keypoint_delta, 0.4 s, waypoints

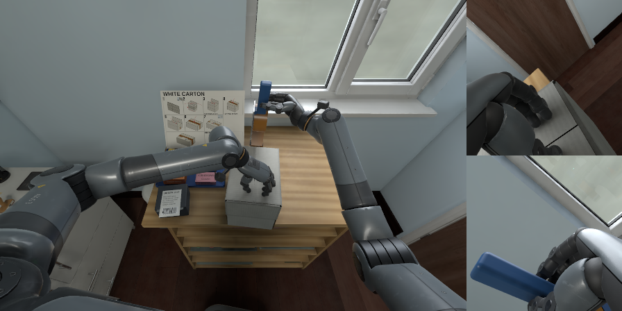R 105 369 576, -99 -1 12, 12 -1 99, 17, tips 17 27 124, 25 59 124, 6 62 124, -14 67 120. L 75 561 351, 1 100 -1, -99 1 12, 35, tips 18 -24 123, 26 -75 124, 6 -76 124, -15 -78 121. Base. Camera 770, 0 74 67, 100 0 0

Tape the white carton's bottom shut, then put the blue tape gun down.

R497500474503505515499494483t515534486i499486495m500486493r499494498 L498507500491500501507500499t499507501i500498500m500499500r500500500 B500500500
